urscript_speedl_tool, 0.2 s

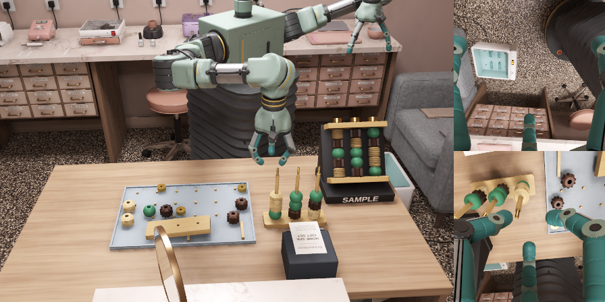R 105 631 941, 0 100 0, -81 0 58, 45, tips 0 -31 146, 26 15 146, -27 15 146. L 476 520 1477, 0 100 0, -78 0 -62, 142, tips 0 82 147, 71 -41 147, -71 -41 147. Base. Camera 859, -1 54 84, 100 2 0

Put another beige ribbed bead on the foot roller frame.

speedl(in_tool([0.123, 0.172, 0.026, 0.03, -0.02, -0.34]), a=5) # right
rq_move(174) # right
set_thumb([0.000, 0.000, 0.000]) # right
set_index([0.000, 0.000, 0.000]) # right
set_middle([0.000, 0.000, 0.000]) # right
speedl(in_tool([0.001, -0.002, 0.001, 0.00, 0.00, 0.00]), a=5) # left
rq_move(0) # left
set_thumb([0.000, 0.000, 0.000]) # left
set_index([0.000, 0.000, 0.000]) # left
set_middle([0.000, 0.000, 0.000]) # left
set_base([0.000, 0.000, 0.00])
